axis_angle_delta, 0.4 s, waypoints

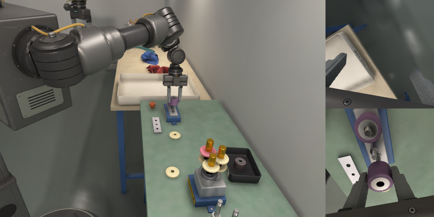R 614 -252 108, -17 -16 -97, 68 -74 0, 39. L 551 313 337, 0 0 -100, 0 100 0, 110. Base. Camera -200 -732 619, 71 48 -51, 58 -81 6

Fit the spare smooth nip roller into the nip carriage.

right position: -0.1 0.0 -2.3; gripper: 2.9
left position: 0.0 0.0 0.0
base: 0.0 0.0 0.0
